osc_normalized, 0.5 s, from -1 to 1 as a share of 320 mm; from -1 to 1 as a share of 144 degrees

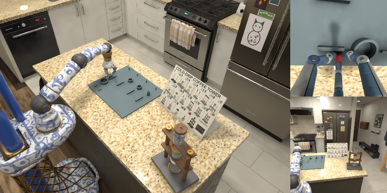R 639 193 28, -7 -2 -100, -89 45 5, 16, tips 0 -15 146, 14 8 146, -14 8 146. Base. Camera -113 -1097 1163, 48 55 -68, 75 -66 0

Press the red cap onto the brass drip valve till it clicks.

[-0.019, -0.041, 0.106, 0.000, 0.000, -0.030, 0.99, 0.000, 0.000, 0.000, 0.000, 0.000, 0.000, 0.000, 0.000, 0.000, 0.000, 0.000, 0.000]
